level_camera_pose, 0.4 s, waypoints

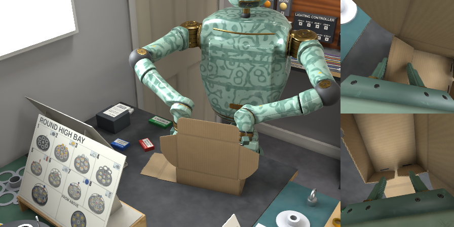R 14 916 1259, -1 100 0, -32 -1 -95, 63. L 220 939 1172, -17 90 -39, -94 -2 35, 52. Base. Camera 1000, -2 50 87, 100 4 0
R504729565499600500468499405063 L555735543483590461406498535052 B500500500

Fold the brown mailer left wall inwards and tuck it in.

R503732564499600501468500405064 L559743541485591461406500535030
